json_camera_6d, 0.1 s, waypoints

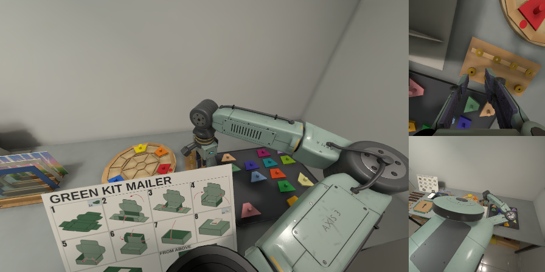R 1 124 578, 0 77 64, -50 -55 66, 34. Base. Camera 1353, 0 -77 -64
{"arm": {"position": [0.001, 0.124, 0.578], "rotation": [-0.865, 0.319, -0.387, -0.501, -0.554, 0.665], "gripper": 0.034}, "base": [0.000, 0.000, 0.000]}

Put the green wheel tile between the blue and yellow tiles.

{"arm": {"position": [0.078, 0.120, 0.582], "rotation": [-0.721, 0.444, -0.532, -0.692, -0.460, 0.556], "gripper": 0.034}, "base": [0.000, 0.000, 0.000]}
